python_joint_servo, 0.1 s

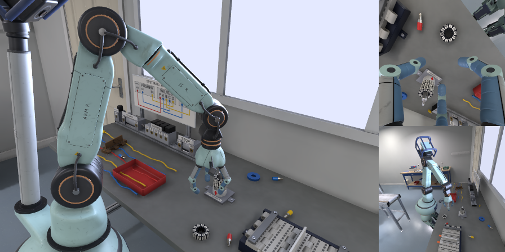R joints 35 3 125 7 45 -139, 286 -199 150, 0 0 -100, -16 99 0, 68, tips 0 -42 147, 36 21 147, -37 21 146. Torso joints 262. Base. Camera -276 -576 655, 71 58 -40, 64 -77 2
arm.servo_j([0.604, 0.046, 2.182, 0.124, 0.792, -2.419])
arm.gripper.move(0.068)
arm.move_thumb(0.000, -0.042, 0.147)
arm.move_index(0.036, 0.021, 0.147)
arm.move_middle(-0.037, 0.021, 0.146)
torso.move(0.262)
base.move(0.000, 0.000, 0.000)

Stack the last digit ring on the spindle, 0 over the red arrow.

arm.servo_j([0.699, 0.064, 2.306, 0.150, 0.667, -2.520])
arm.gripper.move(0.069)
arm.move_index(0.037, 0.022, 0.147)
